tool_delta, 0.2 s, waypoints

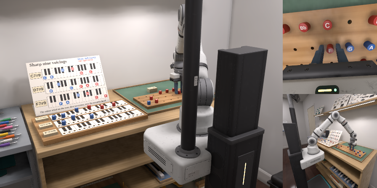R 222 547 1611, 0 100 -1, 88 0 47, 31. Base. Camera 586, -1 33 94, 100 2 0

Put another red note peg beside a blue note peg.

R500500500501501500469 B500500500
